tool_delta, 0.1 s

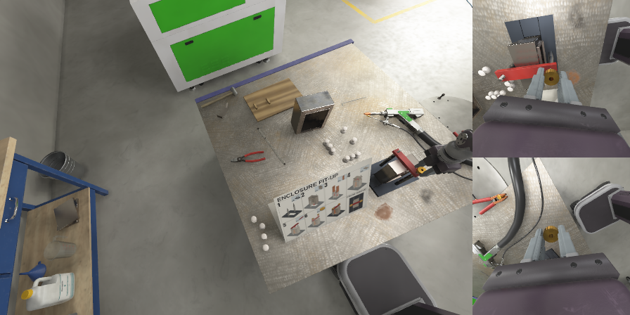R 973 797 277, 0 100 0, -4 0 -100, 29. L 650 824 303, 0 100 -1, 6 -1 -100, 29. Base. Camera 1014, -11 89 44, 99 13 0

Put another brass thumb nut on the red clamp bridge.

R500500500500500500471 L501500506500500500471 B500500500
